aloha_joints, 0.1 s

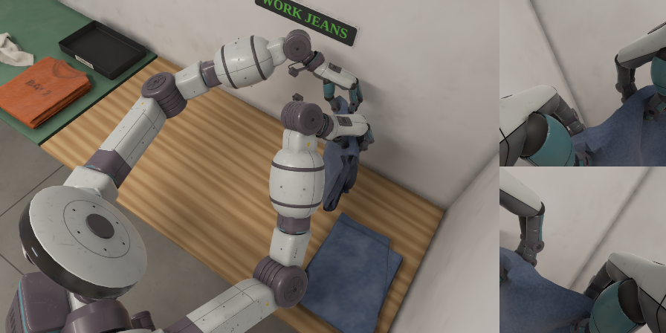R joints 103 -9 -36 82 -9 -108 45, 883 121 423, 34 -7 -94, 89 -29 34, 6, tips 24 45 152, 27 73 154, 6 70 154. L joints 123 46 -67 69 109 -61 -15, 930 248 424, 12 -38 -92, -75 57 -34, 7, tips 19 -46 153, 30 -74 155, 5 -73 155. Torso joints 385. Base. Camera 256 -422 1348, 28 52 -81, 91 -42 4
[2.152, 0.800, -1.175, 1.204, 1.902, -1.071, -0.256, 0.06, 0.019, -0.046, 0.153, 0.030, -0.074, 0.155, 0.005, -0.073, 0.155, 1.804, -0.160, -0.620, 1.431, -0.154, -1.888, 0.792, 0.05, 0.024, 0.045, 0.152, 0.027, 0.073, 0.154, 0.006, 0.070, 0.154, 0.385, 0.000, 0.000, 0.000]

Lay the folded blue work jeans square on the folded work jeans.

[2.167, 0.795, -1.198, 1.233, 1.850, -1.029, -0.175, 0.00, 0.025, -0.080, 0.138, 0.029, -0.051, 0.146, 0.006, -0.060, 0.149, 1.828, -0.092, -0.644, 1.440, -0.039, -1.845, 0.792, 0.00, 0.026, 0.076, 0.139, 0.030, 0.051, 0.145, 0.006, 0.060, 0.149, 0.385, 0.000, 0.000, 0.000]
